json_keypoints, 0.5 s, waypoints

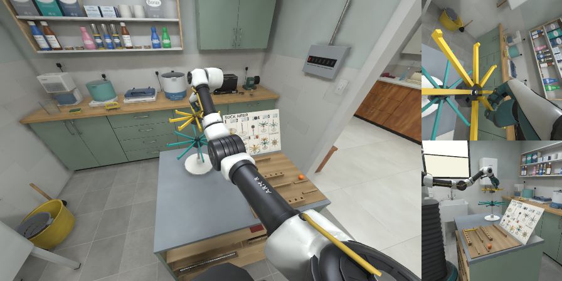R 725 -293 368, 27 -36 -89, 76 65 -3, 4, tips 16 36 125, 23 56 125, 7 54 125, -10 42 57, -22 42 51. Base. Camera 72 -41 692, 72 -34 -60, -43 -90 0
{"arm": {"points": [692.5, -250.1, 475.2, 715.9, -301.1, 368.4, 733.9, -285.5, 367.6], "thumb": [15.5, 36.5, 124.6], "index": [23.5, 56.2, 125.4], "middle": [6.8, 54.4, 125.4], "ring": [-10.0, 42.5, 56.6], "little": [-21.7, 41.7, 51.1]}, "base": [0.0, 0.0, 0.000]}

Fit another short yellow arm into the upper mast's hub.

{"arm": {"points": [692.1, -250.6, 468.4, 717.1, -300.3, 361.5, 732.2, -287.2, 360.9], "thumb": [16.3, 46.2, 121.6], "index": [22.9, 53.0, 123.9], "middle": [5.8, 49.5, 123.4], "ring": [-10.2, 42.6, 56.4], "little": [-21.3, 41.8, 51.0]}}
